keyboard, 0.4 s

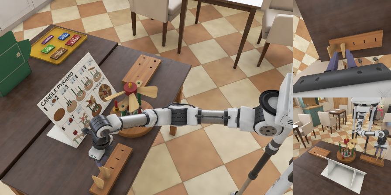R -187 986 548, -10 99 -7, 38 11 92, 24. Base. Camera 1146, 0 73 68, 100 0 0

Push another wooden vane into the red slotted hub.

> d5 f59 s7 i3 e1 l5
